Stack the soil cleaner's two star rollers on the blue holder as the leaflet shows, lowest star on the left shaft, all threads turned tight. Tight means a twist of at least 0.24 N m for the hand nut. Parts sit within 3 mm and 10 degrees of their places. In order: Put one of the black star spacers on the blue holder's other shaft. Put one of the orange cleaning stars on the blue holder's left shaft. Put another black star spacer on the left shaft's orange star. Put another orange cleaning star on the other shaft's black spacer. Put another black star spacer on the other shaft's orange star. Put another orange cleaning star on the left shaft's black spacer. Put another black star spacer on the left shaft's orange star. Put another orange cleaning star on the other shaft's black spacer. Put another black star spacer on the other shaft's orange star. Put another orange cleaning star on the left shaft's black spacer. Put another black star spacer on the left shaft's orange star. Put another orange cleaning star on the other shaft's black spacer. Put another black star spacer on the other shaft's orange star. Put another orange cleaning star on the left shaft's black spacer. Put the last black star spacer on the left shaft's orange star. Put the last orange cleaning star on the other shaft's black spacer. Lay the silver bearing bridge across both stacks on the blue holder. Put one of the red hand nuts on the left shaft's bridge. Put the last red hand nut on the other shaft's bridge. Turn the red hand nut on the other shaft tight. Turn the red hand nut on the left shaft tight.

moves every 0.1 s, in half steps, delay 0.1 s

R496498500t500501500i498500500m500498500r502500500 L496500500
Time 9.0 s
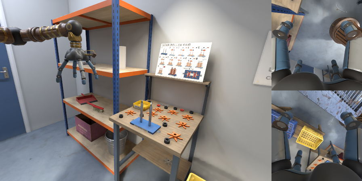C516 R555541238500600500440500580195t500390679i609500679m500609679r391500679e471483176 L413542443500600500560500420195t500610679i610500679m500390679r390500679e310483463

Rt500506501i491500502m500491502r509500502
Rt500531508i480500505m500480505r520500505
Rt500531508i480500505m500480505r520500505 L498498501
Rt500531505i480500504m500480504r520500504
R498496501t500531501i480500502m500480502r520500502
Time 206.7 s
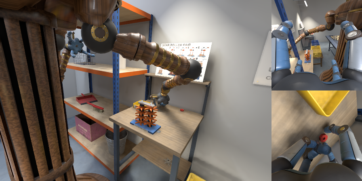C516 R563625537495589545563468571005t500523646i547500679m500548679r527501609e568519409 L398490503572496431447432449195t500610679i610500679m500390679r390500679e331580498

Rt500503495
Rt500502496i496500501m500496501
Rt500503496
Rt500503495i496500501m500496501
Ri496500501m500495501
Ri495500500m500494500
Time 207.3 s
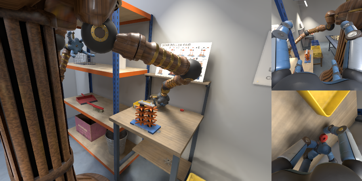C516 R563626537495589545563468571001t500523646i543500680m500544680r528501608e567519409 L398490503572496431447432449195t500610679i610500679m500390679r390500679e331580498

Rt500504496i494500500m500494499
Rt500504496i493500499m500493498
Ri493500499m500493499
hold
Rt500502496i494500499
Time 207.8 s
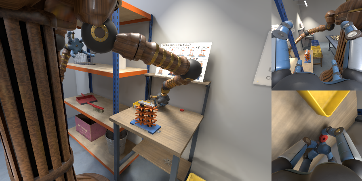C516 R563626537495589545563468571000t500523646i536500680m500535679r527501609e567519409 L398490503572496431447432449195t500610679i610500679m500390679r390500679e331580498

Ri493500498m500496499
Rt500503495i492500497m501494498
Ri492501497m502492497
R501496497i493502497m503492497
R498484492t500504496i494503497m504492496
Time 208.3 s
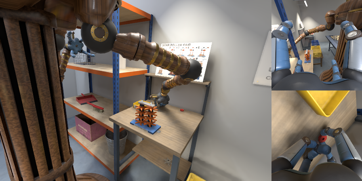C516 R563625537495589546563467570000t500522646i531499679m499532679r528501608e568519409 L398490503573496431447432449195t500610679i610500679m500390679r390500679e331580498

R493468486500498500500t500504497i496505498m505493497
R482456464500492500500t500504495i497507498m506494497e517474467
R469450442500486500500t500502496i498507499m507496498e524464453
R463448425500484500500e525462434
R459446417501484502500e523464429
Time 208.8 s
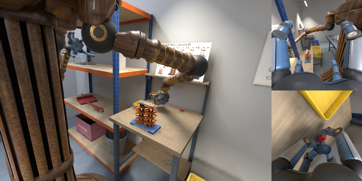C516 R558615527493589545558467575000t500523646i534500679m500532678r527501609e573511397 L398490503572495431447432449195t500610679i610500679m500390679r390500679e331580498

R457446417499482503500e519462430
R455444417498480501500e516460432
R455444417498482501500e513456431
R454444416499482503500e508458436
R452446417499482503500e506460430
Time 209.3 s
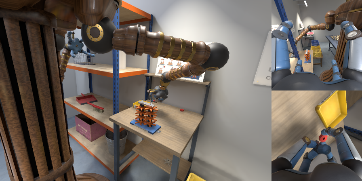C516 R547602507487589544547466582000t500522647i535500679m501532679r528501608e577501381 L398490503572495431447432449195t500610679i610500679m500390679r390500679e331580498

R453446418501482502500e502460432
R455446417499480503500e500454436
R454446416499480503500
R453446418498482501500
R452448417498482501500e490458438
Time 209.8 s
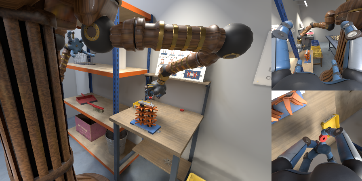C516 R534586482478588541531466589000t500522646i535500679m501532679r527501609e577487357 L398490503572495431447433449195t500610679i610500679m500390679r390500679e331580497

R452448417499480503500e486456436
R454454416499480503500e483464433
R456466419499482503500e481474438
R460480428499486503500e482480449
R469498446498488501500
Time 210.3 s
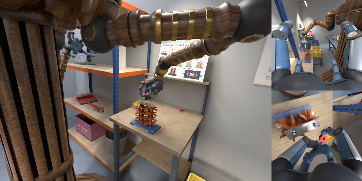C516 R521574460472588537516466593000t500522646i535500679m501532679r527501609e572477339 L398490503572496431447433449195t500610679i610500679m500390679r390500679e331580498

R479510466500492500500
R490510485
R497504495499498503500
hold
hold
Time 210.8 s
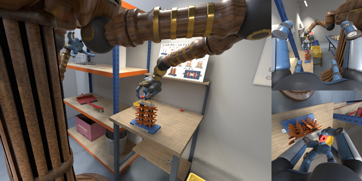C516 R518576453469588536512466593000t500522646i535500679m501532679r527501609e571478335 L398490503572496431447432449195t500610679i610500679m500390679r390500679e331580498

R497500499498500501500
R500502500496500500500
R500504500
R498506501
R499508498
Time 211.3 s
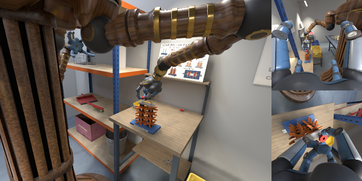C516 R518577454469589533512469594000t500522646i535500679m501532679r527501609e572478337 L398490503573496431447432449195t500610679i610500679m500390679r390500679e331580498

R499506498
hold
hold
hold
R499508498
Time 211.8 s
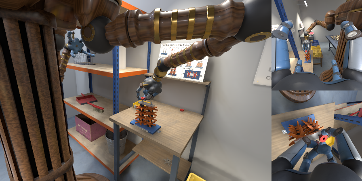C516 R518578454469589534512469594000t500522646i535500679m501532679r527501609e572479337 L398490503573496431447432449195t500610679i610500679m500390679r390500679e331580498

R499518498
hold
hold
R496500497
hold
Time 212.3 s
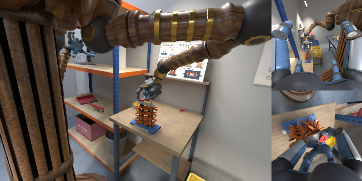C516 R518580454469589534512469594000t500522646i535501679m501533679r527501609e572481338 L398490503572496431447432449195t500610679i610500679m500390679r390500679e331580498

Rt500503495i504500499m500504499
hold
Rt500504494i504499499m501504499
Rt500504495i506500500m502504499
Rt500504496i507500501m501505500
